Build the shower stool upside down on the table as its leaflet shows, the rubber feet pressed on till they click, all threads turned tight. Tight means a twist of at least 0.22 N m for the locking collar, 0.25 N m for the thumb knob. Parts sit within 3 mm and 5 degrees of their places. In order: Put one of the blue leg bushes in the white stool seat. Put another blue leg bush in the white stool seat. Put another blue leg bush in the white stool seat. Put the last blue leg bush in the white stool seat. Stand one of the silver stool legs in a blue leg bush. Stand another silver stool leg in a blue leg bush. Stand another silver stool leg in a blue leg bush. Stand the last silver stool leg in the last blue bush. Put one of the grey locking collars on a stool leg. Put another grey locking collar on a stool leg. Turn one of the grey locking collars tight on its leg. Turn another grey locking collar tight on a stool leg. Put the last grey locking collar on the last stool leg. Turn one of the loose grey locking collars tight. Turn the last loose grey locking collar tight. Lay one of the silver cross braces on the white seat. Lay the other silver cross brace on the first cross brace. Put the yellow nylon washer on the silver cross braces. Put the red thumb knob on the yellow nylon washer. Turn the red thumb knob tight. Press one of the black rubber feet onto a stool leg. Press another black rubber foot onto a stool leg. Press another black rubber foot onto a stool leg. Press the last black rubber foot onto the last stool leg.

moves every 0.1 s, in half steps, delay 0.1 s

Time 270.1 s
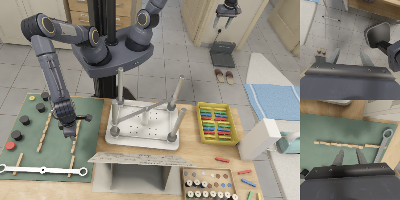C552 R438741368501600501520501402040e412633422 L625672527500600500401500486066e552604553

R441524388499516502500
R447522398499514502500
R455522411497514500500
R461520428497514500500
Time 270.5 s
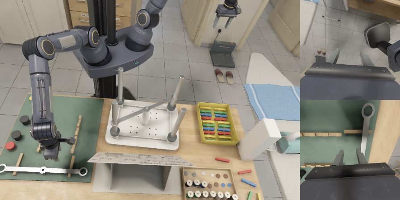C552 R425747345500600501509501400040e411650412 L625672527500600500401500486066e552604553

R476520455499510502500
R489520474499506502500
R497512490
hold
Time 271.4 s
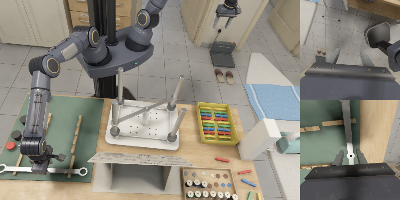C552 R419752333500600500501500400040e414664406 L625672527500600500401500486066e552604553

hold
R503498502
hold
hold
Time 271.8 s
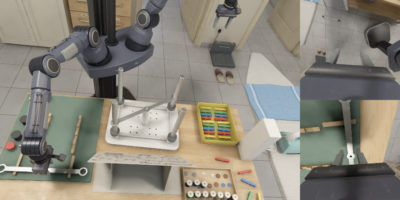C552 R419752333500600500501500400040e415664406 L625672527500600500401500486066e552604553

hold
hold
R499498502
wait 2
R502512501
R504526501
R504532501
R502530501
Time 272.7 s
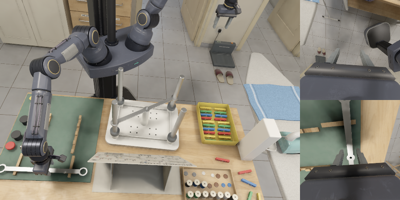C552 R420755333500600500501500400040e415666405 L625672527500600500401500486066e552604553

R500524503
R500520503
R499512502
hold
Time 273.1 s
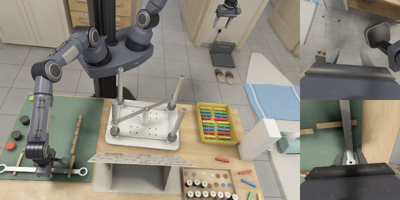C552 R420761333500600500501500400040e416670405 L625672527500600500401500486066e552604553

hold
R500496503500500500467
hold
hold
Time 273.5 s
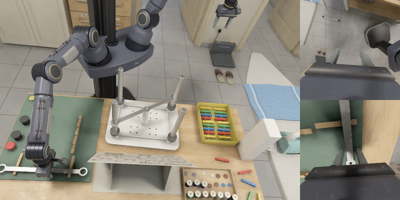C552 R420761333500600500501500400040e416670405 L625672527500600500401500486066e552604553

hold
hold
hold
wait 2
R499470502
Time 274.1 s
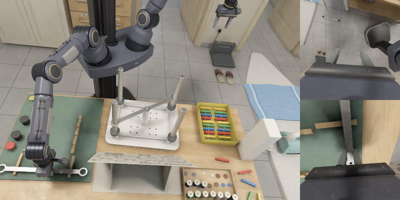C552 R420761333500600500501500400019e416670405 L625672527500600500401500486066e552604553

R499438504
R496404522498504499500
R497388548500510500500
R501376566500512500500e472378554
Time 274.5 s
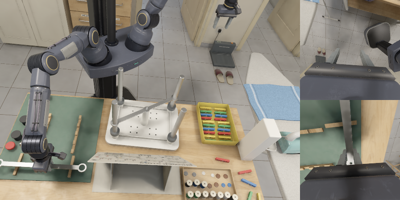C552 R420748336500600499499499400019e414661407 L625672527500600500401500486066e552604553

R513376575502512501500
R531382576502512501500
R547386573502512501500
R561392569501512498500
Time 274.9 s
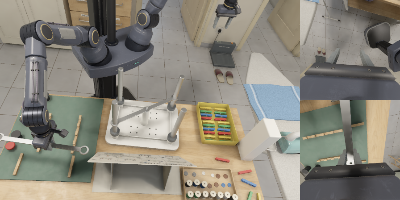C552 R424723350499600499490499400019e411636420 L625672527500600500401500486066e552604553

R573394565501514498500
R584404558503514500500
R594410555502512501500
R603416553500512500500
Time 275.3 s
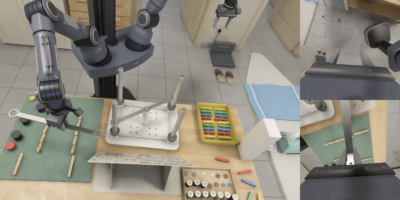C552 R440702363500600500480500402019e415620432 L625672527500600500401500486066e552604553

R609420552500512500500
R614428548500512500500
R614438545500512500500
R621444546501514498500
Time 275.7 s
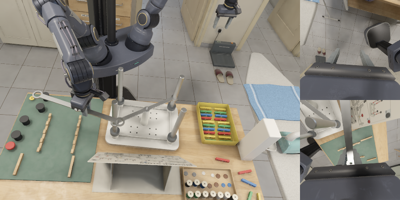C552 R463687372499600499472499404019e422614438 L625672527500600500401500486066e552604553

R624450548501514498500e546504485
R626458549500514500500e554508481
R623464550500514500500
R625470554500514500500
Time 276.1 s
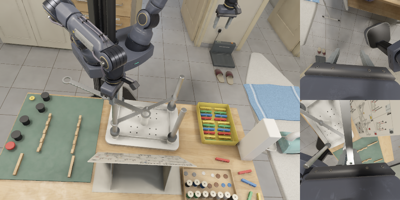C552 R490677382499600500462499408019e431614435 L625672527500600500401500486066e552604553

R624478555500516500500
R620488557501516498500
R611494559501516498500
R597500558500514500500
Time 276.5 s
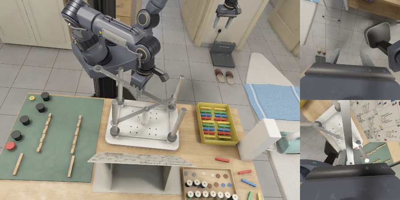C552 R516673392499600500451500413019e447616433 L626672527500600500401500486066e552604553

R579506552500514500500
R553508540500512500500
R532506527501510498500
R512502514
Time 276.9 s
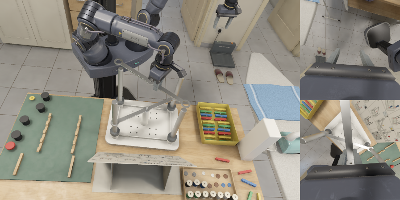C552 R532675402498600500443499418019e460619434 L626672527500600500401500486066e552604553

R499500504500502500500
hold
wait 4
R494498501
hold
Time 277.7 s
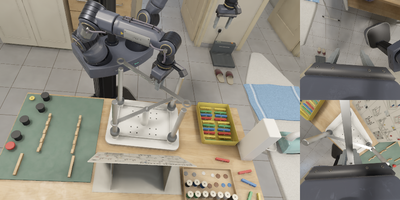C552 R533675403499600501441500419019e462619434 L626672527500600500401500486066e552604553

R494498501
hold
hold
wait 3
R497516500501500498500
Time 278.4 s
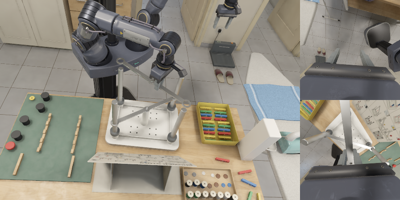C552 R532675403499600501441500419019e461619434 L626672527500600500401500486066e552604553

R498534503
R498540503501500498500
R499532502
R497526500501500498500
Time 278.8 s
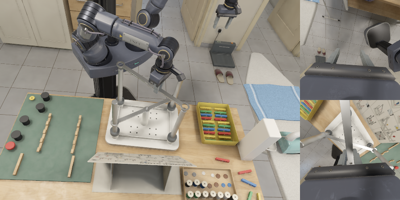C552 R533682403500600501441501419019e461619434 L626672527500600500401500486066e552604553

R497518500e496508489
R496516502
R496516502
R497514500
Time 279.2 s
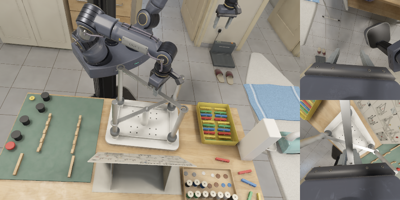C552 R533686403501600501441501419019e460620432 L626672527500600500401500486066e552604553

R496514502
R496508502
hold
hold
